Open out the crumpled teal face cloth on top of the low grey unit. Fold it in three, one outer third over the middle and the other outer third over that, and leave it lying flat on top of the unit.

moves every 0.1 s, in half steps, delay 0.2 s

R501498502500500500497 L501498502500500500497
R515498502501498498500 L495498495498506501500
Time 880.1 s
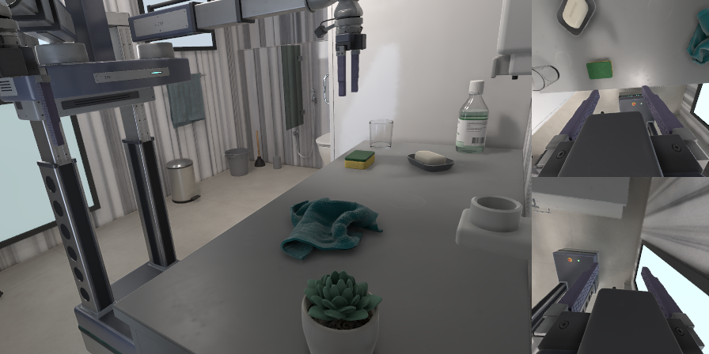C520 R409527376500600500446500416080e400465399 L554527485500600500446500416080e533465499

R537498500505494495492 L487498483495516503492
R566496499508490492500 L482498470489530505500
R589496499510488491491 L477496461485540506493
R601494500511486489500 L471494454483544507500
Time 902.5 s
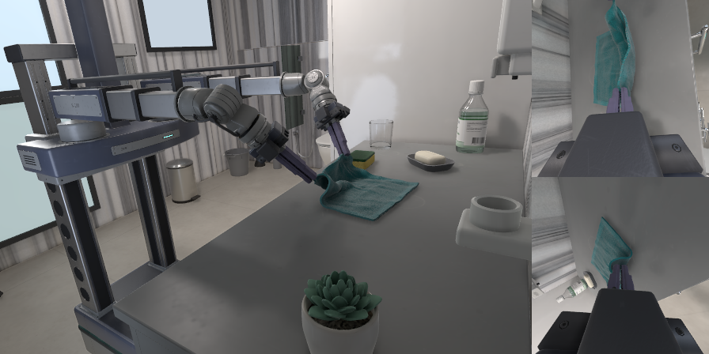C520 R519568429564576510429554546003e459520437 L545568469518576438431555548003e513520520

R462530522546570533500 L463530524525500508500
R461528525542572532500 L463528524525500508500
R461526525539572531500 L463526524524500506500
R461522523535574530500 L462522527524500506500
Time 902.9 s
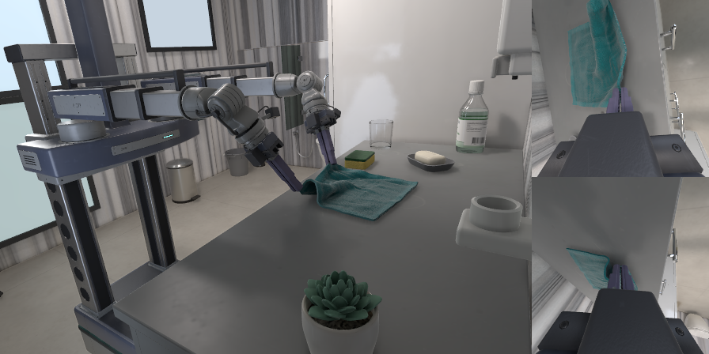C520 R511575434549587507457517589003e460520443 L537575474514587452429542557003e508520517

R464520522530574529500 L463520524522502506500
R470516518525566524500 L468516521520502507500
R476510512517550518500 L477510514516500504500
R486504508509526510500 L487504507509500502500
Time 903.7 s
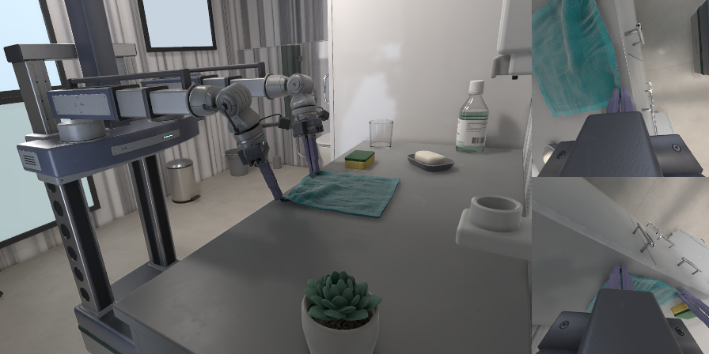C520 R503580439532595505512491599003e462520449 L529580479509595469428528563003e503520513

hold
hold
R495498503 L497498503
R491498506 L495498503501500502500
R486498510 L493498506
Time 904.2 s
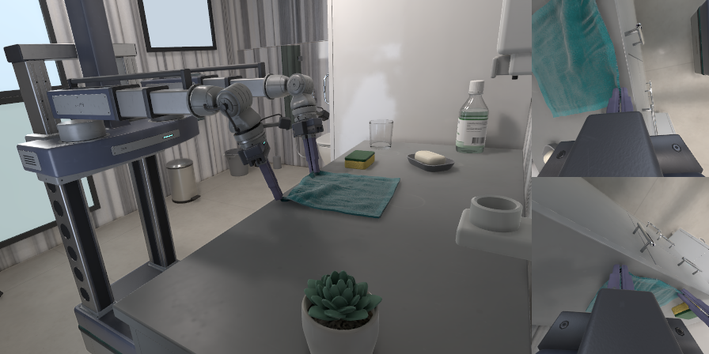C520 R503580439532595505512491599003e461520449 L529580480509595469428528563003e503520513

R484498510499500502500 L493500506502500501500
R486498508 L493500506
R489498505501498502514 L495500503502500501513
R493498504
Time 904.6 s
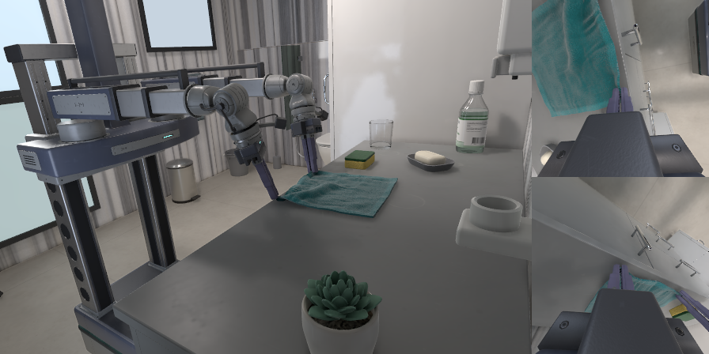C520 R500580441531595505512491599003e459520451 L528580481508595470428527564003e502520514

R497498503500500500500
L499498502
R500498500
hold
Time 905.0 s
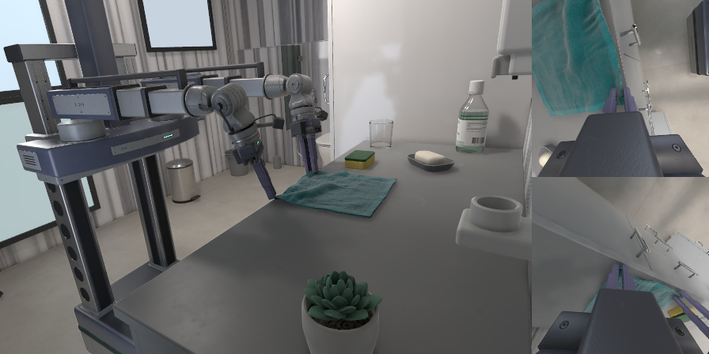C520 R499580442531595505512491599017e458520451 L528580481508595470427526564016e502520514

R498498501499498498503 L500498500498500501505
R496492499496492491500 L497494503495496497500
R491484498491484482507 L494490508490492494509
R487476499485472473500 L489484513483490492500
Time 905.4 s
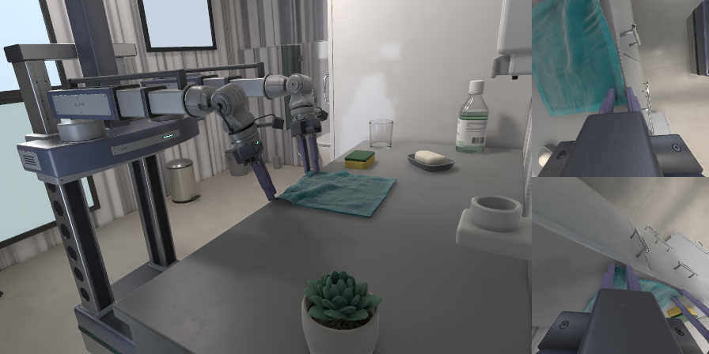C520 R499579441535594504507493599024e457520451 L527579481509594468427528562025e501520515

R485470500475458467500 L487480514481490492503
R490474501462438475500 L490484511486490493500
R496484501451422486503 L495490505492492494500
R504494501445414494500 L498494501498494494500
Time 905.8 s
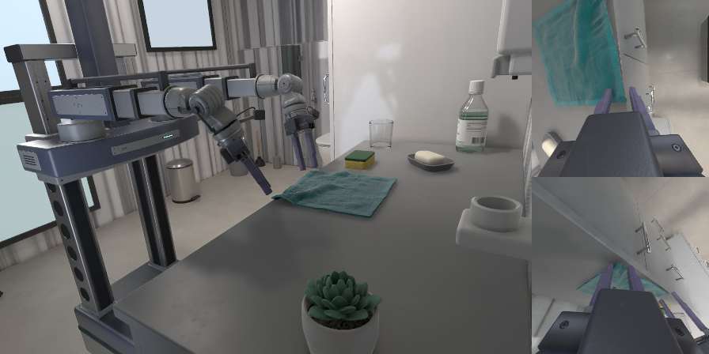C520 R497574441551586501471516594029e444520454 L525576484517590459424538553032e494520523

R504498501444414500500
R503500503443414503500 L502496499501498498500
R503500503443414503500 L502498499501496496500
R502500501443414503500 L499498498
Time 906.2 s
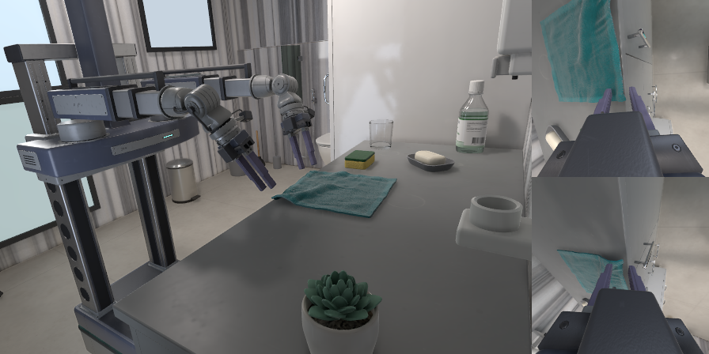C520 R498574442551586498424547545030e444520456 L526576484521589460424541551032e492520523

R504500501443414505503 L499498498501498498503
R505500503444414507500 L501496498501498498500
R502500501444412507500 L499496498501496496500
R502500501444412509500 L500496500
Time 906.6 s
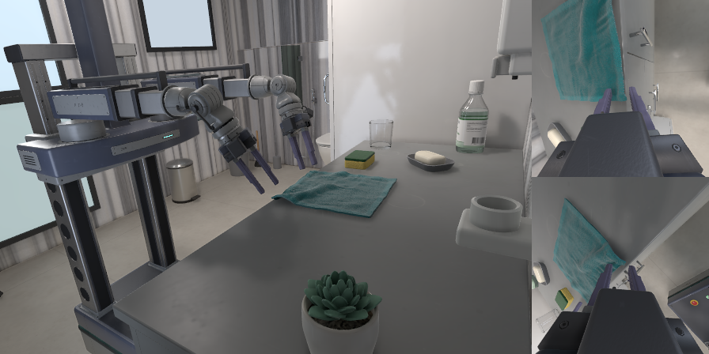C520 R498574442551586495415549480030e445520458 L526576483523589460424542550032e491520522

R502500501444414509500 L500498500501498498500
R505500503444414509500 L502498499501496498500
R505500503447412510500 L501496498499496496500
R502500501445412512500 L499496498501498496500
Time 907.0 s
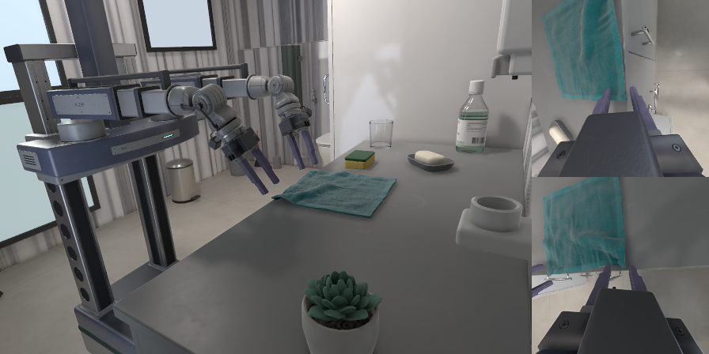C520 R499575442549587491454517413033e447520460 L526576483527589462423543547035e489520521

R502500501445412512503 L500498500501498498500
R503498503445412512500 L502496499501496498500
R505498503448412514500 L501496498
R504500501448412514500 L499496498501498496500
